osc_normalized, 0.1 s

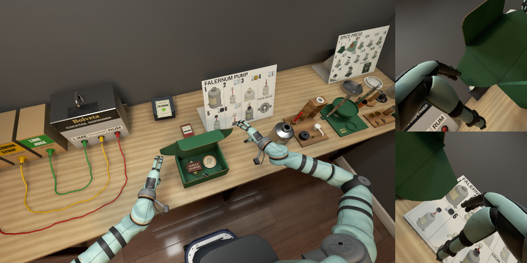R 580 -237 1020, 61 17 -77, 74 20 64, 81, tips 13 -11 103, 18 89 104, 3 90 105. L 520 179 1029, 61 -31 -73, -66 31 -69, 81, tips 13 11 103, 18 -89 104, 4 -89 105. Base. Camera 226 150 1797, 47 -20 -86, -33 -94 5

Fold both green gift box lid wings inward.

[0.000, 0.000, 0.000, 0.000, 0.000, 0.000, -1.00, 0.000, 0.000, 0.000, 0.000, 0.000, 0.000, 0.000, 0.000, 0.000, 0.101, 0.066, -0.018, 0.006, 0.026, 0.082, -1.00, 0.000, 0.000, 0.000, 0.000, 0.000, 0.000, 0.000, 0.000, 0.000, 0.000, 0.000, 0.000]
